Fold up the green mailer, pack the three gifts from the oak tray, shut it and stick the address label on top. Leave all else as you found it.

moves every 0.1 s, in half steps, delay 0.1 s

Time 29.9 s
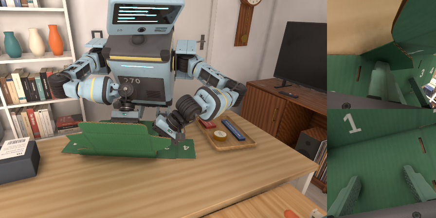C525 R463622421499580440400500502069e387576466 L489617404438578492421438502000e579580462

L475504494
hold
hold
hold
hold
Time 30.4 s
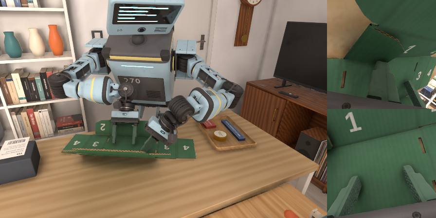C525 R463622421499580440400500502069e387576466 L484618403438578492421438502000e575581460

L502502496
L504504495
hold
hold
hold
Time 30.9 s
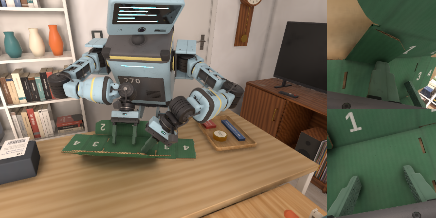C525 R463622421499580440400500502069e387576466 L485618403438578492421438503000e575581460

L533498501
L566494505
L583486514
L587486525502502496500e564476546
L592506553509508483500
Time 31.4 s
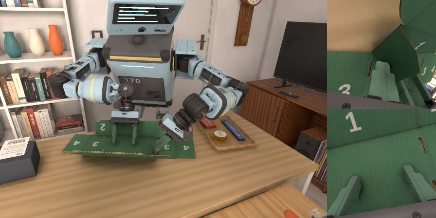C525 R463622421499580440400500502069e387576466 L499615406438578492421438502000e583580465

L589526580516512472500
L574522602514508464500
L556510615505502462500
L531502619501500467500
L503502612502502471500
